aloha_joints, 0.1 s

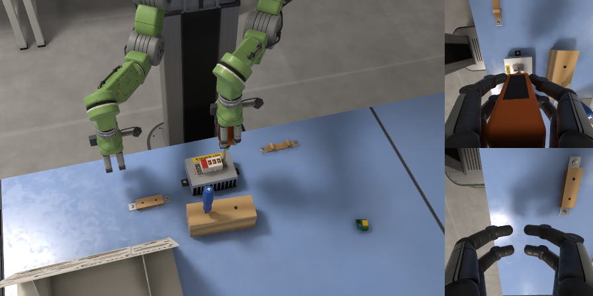R joints 32 -18 37 90 127 139 95, 368 -375 81, 0 0 -100, 100 0 0, 16, tips 18 -16 131, 18 16 131, -18 16 130, -18 -16 131. L joints -35 -3 63 56 112 158 -39, 445 -59 208, -1 0 -100, 99 -10 -1, 33, tips 19 23 146, 18 -27 145, -18 -24 145, -18 26 146. Torso joints 752. Base. Camera 1252 -358 1319, -56 20 -81, 28 96 5
[-0.611, -0.048, 1.102, 0.972, 1.950, 2.754, -0.686, 0.27, 0.019, 0.023, 0.146, 0.018, -0.027, 0.145, -0.018, -0.024, 0.145, -0.018, 0.026, 0.146, 0.556, -0.314, 0.640, 1.569, 2.214, 2.428, 1.653, 0.12, 0.018, -0.016, 0.131, 0.018, 0.016, 0.131, -0.018, 0.016, 0.130, -0.018, -0.016, 0.131, 0.752, 0.000, 0.000, 0.000]

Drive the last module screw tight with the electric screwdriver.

[-0.610, -0.050, 1.090, 0.979, 1.960, 2.750, -0.683, 0.14, 0.018, -0.008, 0.131, 0.021, 0.020, 0.120, -0.015, 0.020, 0.120, -0.015, -0.021, 0.118, 0.556, -0.315, 0.641, 1.569, 2.214, 2.430, 1.652, 0.13, 0.018, -0.016, 0.131, 0.018, 0.016, 0.131, -0.018, 0.016, 0.130, -0.018, -0.015, 0.130, 0.752, 0.000, 0.000, 0.000]
